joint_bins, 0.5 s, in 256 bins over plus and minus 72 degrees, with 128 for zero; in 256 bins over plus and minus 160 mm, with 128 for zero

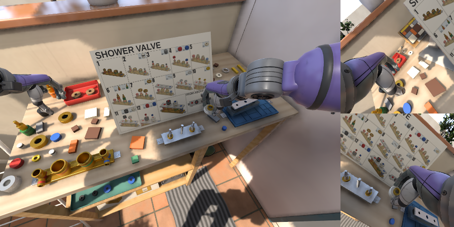R joints 129 54 -118 121 50 -47 63, 504 -143 103, 0 0 -100, 93 38 0, 34, tips 15 22 124, 24 70 125, 7 71 125, -10 43 56. L joints 75 86 -52 115 65 -55 36, 490 379 141, -1 0 -100, -100 -1 1, 52, tips 15 -13 124, 23 -80 125, 6 -80 126, -10 -40 66. Torso joints 394. Base. Head 0 52. Camera 174 0 487, 62 0 -78, 0 -100 0

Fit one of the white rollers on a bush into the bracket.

119 117 131 137 113 117 147 53 128 128 128 128 128 128 128 128 128 128 128 128 128 128 128 128 128 128 128 139 128 128 128 128 128 128 128 128 128 128 128 128 129 128 128 128 128 128
